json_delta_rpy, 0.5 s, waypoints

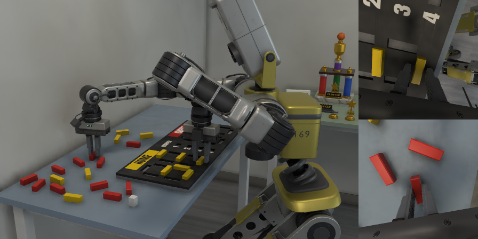R 591 -140 23, 0 1 -100, 97 -24 0, 15. L 217 -60 35, 0 -1 -100, -92 40 0, 29. Base. Camera 277 1219 592, 1 -95 -31, -100 -1 0

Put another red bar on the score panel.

{"right": {"position": {"x": -0.1, "y": -0.5, "z": 6.6}, "grip": 0.00}, "left": {"position": {"x": 0.6, "y": -0.1, "z": 15.5}, "grip": 0.30}}
